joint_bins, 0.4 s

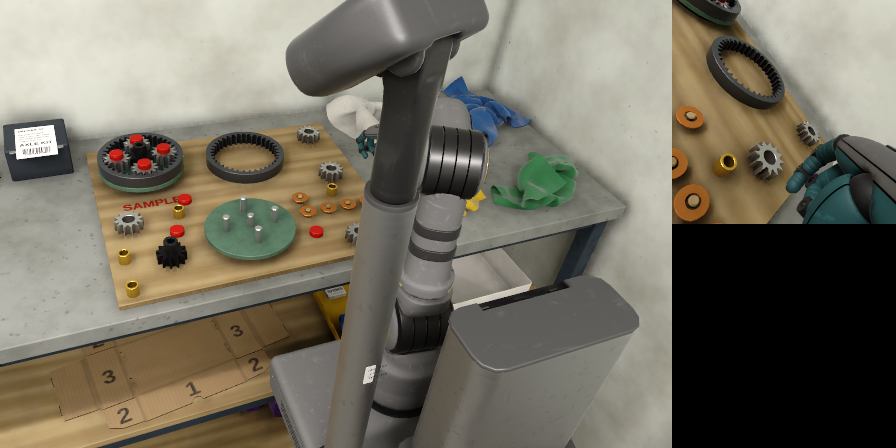R joints 8 -1 -20 112 35 44 -62, 455 -117 113, 1 0 -100, 97 24 1, 23, tips 13 14 91, 14 63 91, 5 36 61. Torso joints 447. Base. Camera -464 419 814, 69 -35 -63, -38 -92 10

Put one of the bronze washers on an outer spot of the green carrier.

133 146 128 142 167 117 74 89 128 123 128 128 135 130 128 128 129 128 128 128 128
